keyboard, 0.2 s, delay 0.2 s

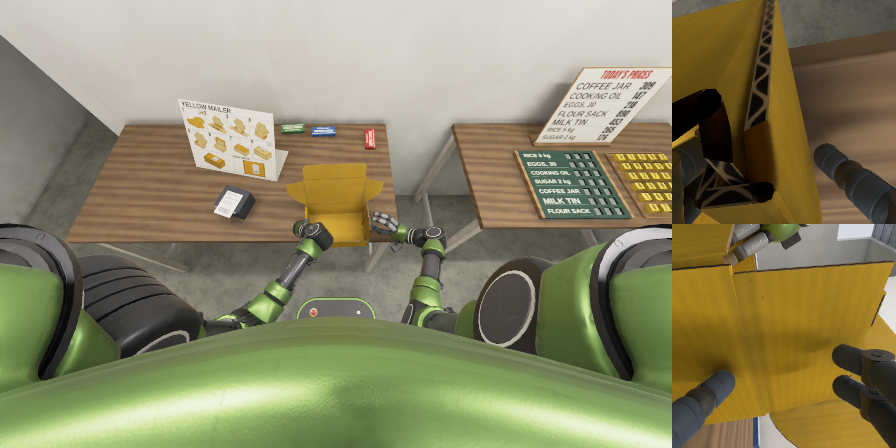R 147 809 372, -91 -10 41, 9 -99 -5, 65, tips 0 -42 145, 12 40 147, -12 40 147. L -111 884 375, 6 90 44, -97 -6 25, 39, tips 0 29 146, 12 -27 146, -12 -28 146. Base. Head 0 66. Camera 910, 0 91 41, 100 0 0

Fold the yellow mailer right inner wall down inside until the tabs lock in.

R> a8 f1 w1 k1 q6 l9 x10 thumb 0 14 -2 index 0 -7 -1 middle 0 -6 0 L> z11
